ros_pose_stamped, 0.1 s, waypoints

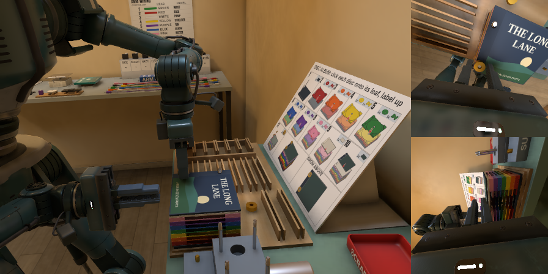R 356 -7 108, 93 36 1, 5 -10 -99, 8. L 374 99 107, 0 -1 -100, 43 -90 1, 32. Base. Camera 603 -435 421, -28 88 -39, 96 29 -5
right_pose: {position: {x: 0.3559, y: -0.0071, z: 0.1079}, orientation: {x: -0.602, y: 0.367, z: -0.434, w: 0.561}}
right_gripper: {position: 0.0083}
left_pose: {position: {x: 0.3744, y: 0.0992, z: 0.1070}, orientation: {x: 0.976, y: 0.220, z: 0.001, w: 0.003}}
left_gripper: {position: 0.0324}
base: {forward: 0.0000, left: 0.0000, turn_left: 0.000}

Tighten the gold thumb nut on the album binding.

right_pose: {position: {x: 0.3565, y: -0.0065, z: 0.1072}, orientation: {x: -0.602, y: 0.369, z: -0.432, w: 0.561}}
right_gripper: {position: 0.0091}
left_pose: {position: {x: 0.3750, y: 0.0997, z: 0.1061}, orientation: {x: 0.776, y: 0.631, z: 0.001, w: 0.002}}
base: {forward: 0.0000, left: -0.0001, turn_left: 0.000}
